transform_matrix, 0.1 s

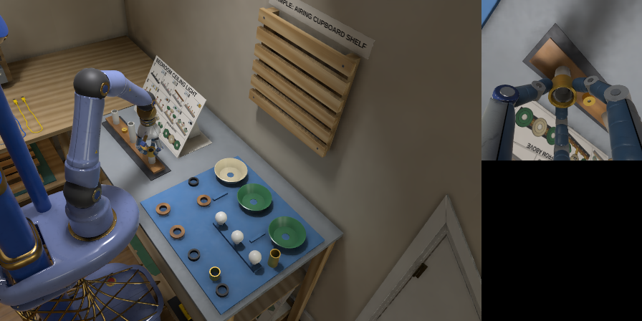R 388 216 99, 0 0 -100, -35 94 0, 31, tips 0 -22 146, 21 12 146, -21 12 146. Base. Camera -52 -881 1200, 46 54 -70, 81 -58 8
matrix: -0.936 -0.351 0.000 0.388 -0.351 0.936 -0.001 0.216 0.000 -0.001 -1.000 0.099; gripper: 0.031; thumb: 0.000 -0.022 0.146; index: 0.021 0.012 0.146; middle: -0.021 0.012 0.146
base: 0.000 0.000 0.000

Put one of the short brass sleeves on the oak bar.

matrix: -0.936 -0.351 0.002 0.387 -0.351 0.936 0.000 0.216 -0.002 -0.001 -1.000 0.077; gripper: 0.016; thumb: 0.000 -0.012 0.142; index: 0.006 0.004 0.140; middle: -0.007 0.003 0.139
